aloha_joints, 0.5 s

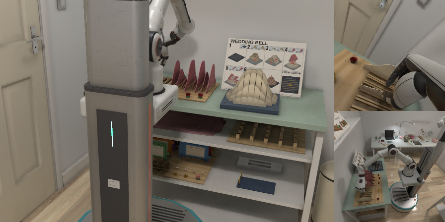R joints -1 45 82 32 69 -130, 684 172 860, 0 8 -100, 12 99 8, 5, tips 21 48 176, 23 86 178, 9 62 106, -14 57 94, -30 56 84. Torso joints 513. Base. Camera -1278 -541 1372, 89 29 -35, 32 -95 2
[-0.026, 0.782, 1.437, 0.553, 1.196, -2.267, 0.04, 0.021, 0.048, 0.176, 0.023, 0.086, 0.178, 0.009, 0.062, 0.106, -0.014, 0.057, 0.094, -0.030, 0.056, 0.084, 0.513, 0.000, 0.000, 0.000]

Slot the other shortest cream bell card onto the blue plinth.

[-0.028, 0.841, 1.418, 0.571, 1.168, -2.281, 0.03, 0.021, 0.049, 0.176, 0.022, 0.086, 0.178, 0.009, 0.062, 0.105, -0.014, 0.057, 0.093, -0.030, 0.056, 0.084, 0.513, 0.000, 0.000, 0.000]
